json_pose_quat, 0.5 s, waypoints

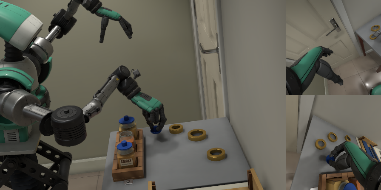R 517 -171 958, 0 0 -100, 88 -47 0, 9, tips 15 35 124, 24 58 126, 6 60 126, -10 40 62, -21 40 56. L 424 169 1220, 0 0 -100, -100 0 0, 96, tips 15 12 123, 21 -106 124, 4 -106 125, -13 -107 122, -28 -104 102. Base. Camera 451 -1587 1623, 3 93 -36, 99 -8 -14
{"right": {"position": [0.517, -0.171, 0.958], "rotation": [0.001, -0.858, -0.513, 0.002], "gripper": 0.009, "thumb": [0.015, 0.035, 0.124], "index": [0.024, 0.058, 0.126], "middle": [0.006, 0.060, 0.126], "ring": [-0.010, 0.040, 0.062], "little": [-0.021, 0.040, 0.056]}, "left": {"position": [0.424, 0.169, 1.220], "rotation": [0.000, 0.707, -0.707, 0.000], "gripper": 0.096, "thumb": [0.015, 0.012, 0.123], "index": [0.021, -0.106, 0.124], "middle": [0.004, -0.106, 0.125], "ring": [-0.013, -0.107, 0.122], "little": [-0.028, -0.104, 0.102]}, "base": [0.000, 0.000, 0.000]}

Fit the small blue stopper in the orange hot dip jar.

{"right": {"position": [0.459, -0.230, 1.032], "gripper": 0.000, "thumb": [0.016, 0.043, 0.122], "index": [0.023, 0.054, 0.124], "middle": [0.006, 0.056, 0.124], "ring": [-0.010, 0.041, 0.058], "little": [-0.021, 0.040, 0.053]}}
